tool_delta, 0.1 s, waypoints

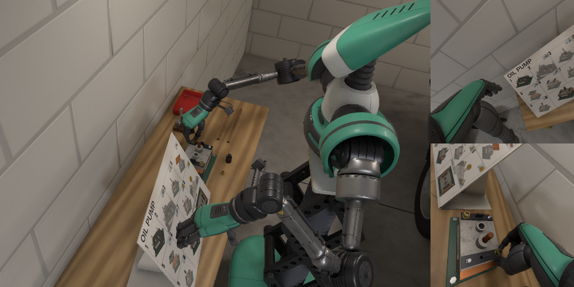R 25 1048 1173, 1 100 0, -83 0 -56, 2, tips 13 34 123, 16 59 124, 7 44 66, -10 41 58, -22 41 52. L 68 790 554, 0 100 0, 100 0 -9, 96, tips 15 12 123, 21 -106 124, 4 -106 125, -13 -107 122, -28 -104 102. Base. Camera 1132, 7 67 74, 99 -11 0

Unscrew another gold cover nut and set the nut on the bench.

R499500499499499513498t504517495i502486495m500499503r500499503l500499502 L500500500500500500500 B500500500
